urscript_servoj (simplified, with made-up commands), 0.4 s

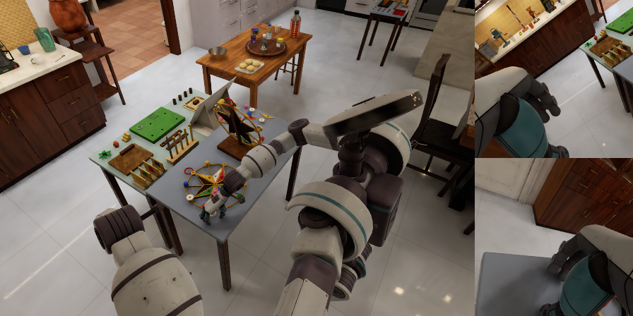R joints 68 27 -90 103 42 -45 24, 545 145 823, 2 4 -100, 47 88 4, 49, tips 21 23 153, 34 93 155, 9 93 155. L joints 77 108 -47 118 96 -66 15, 464 582 1334, 4 0 -100, -100 0 -4, 50, tips 21 -23 153, 34 -93 155, 9 -93 155. Torso joints 549. Base. Camera -61 690 2085, 44 -54 -71, -79 -62 -2
right: servoj([1.1901, 0.4698, -1.5782, 1.8054, 0.7296, -0.7898, 0.4268])
right: rq_move(149)
right: set_thumb([0.021, 0.023, 0.153])
right: set_index([0.034, 0.093, 0.155])
right: set_middle([0.009, 0.093, 0.155])
left: servoj([1.3424, 1.8875, -0.8128, 2.0520, 1.6797, -1.1525, 0.2652])
left: rq_move(148)
left: set_thumb([0.021, -0.023, 0.153])
left: set_index([0.034, -0.093, 0.155])
left: set_middle([0.009, -0.093, 0.155])
set_torso([0.549])
set_base([0.000, 0.000, 0.0000])

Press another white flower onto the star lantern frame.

right: servoj([1.2091, 0.4734, -1.5690, 1.8332, 0.7410, -0.8238, 0.4337])
right: rq_move(128)
right: set_thumb([0.022, 0.017, 0.153])
right: set_index([0.034, 0.099, 0.155])
right: set_middle([0.009, 0.099, 0.155])
left: rq_move(147)
left: set_thumb([0.021, -0.022, 0.153])
set_base([0.000, 0.000, 0.0001])
